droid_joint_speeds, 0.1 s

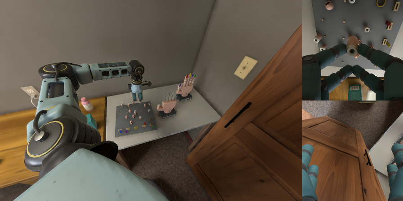R joints 160 25 -126 69 -34 115 126, 398 -188 605, 0 0 -100, 0 100 0, 112, tips 19 -66 131, 19 66 131, -19 66 131, -19 -66 131. L joints 103 79 -111 101 -91 86 -102, 426 426 179, -7 6 -100, -57 -82 -1, 12, tips 19 13 130, 19 -15 131, -19 -6 128, -19 6 128. Torso joints 710. Base. Head 39 46. Camera 116 53 651, 54 44 -71, 63 -78 0

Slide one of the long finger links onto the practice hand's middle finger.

[0.00, 0.00, 0.00, 0.00, 0.00, 0.00, 0.00, 0.00, 0.000, 0.000, 0.000, 0.000, 0.000, 0.000, 0.000, 0.000, 0.000, 0.000, 0.000, 0.000, 0.07, -0.67, 0.20, -0.39, 0.27, 0.22, 0.24, 1.00, 0.000, 0.000, 0.000, 0.000, 0.000, 0.000, 0.000, 0.000, 0.000, 0.000, 0.000, 0.000, 0.000, 0.000, 0.000, 0.00, 0.00, 0.00]
